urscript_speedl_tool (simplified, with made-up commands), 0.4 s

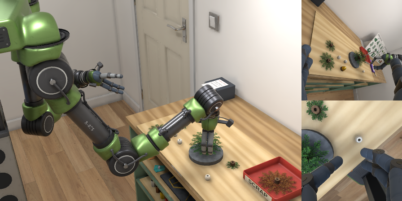R 158 873 1225, -5 100 -8, -24 -9 -97, 29, tips 0 -24 146, 12 23 146, -12 23 147. L -185 783 1624, 96 22 -15, 8 -77 -63, 126, tips 0 75 145, 12 -74 147, -12 -74 147. Base. Camera 1005, -3 48 88, 100 6 0

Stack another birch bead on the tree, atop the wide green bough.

right: speedl(in_tool([0.021, 0.041, 0.115, 0.02, -0.50, 0.23]), a=5)
right: rq_move(195)
right: set_thumb([0.000, 0.000, 0.000])
right: set_index([0.000, 0.000, 0.000])
right: set_middle([0.000, 0.000, 0.000])
left: speedl(in_tool([0.000, 0.000, 0.000, 0.00, 0.00, 0.00]), a=5)
left: rq_move(0)
left: set_thumb([0.000, 0.000, 0.000])
left: set_index([0.000, 0.000, 0.000])
left: set_middle([0.000, 0.000, 0.000])
set_base([0.000, 0.000, 0.000])
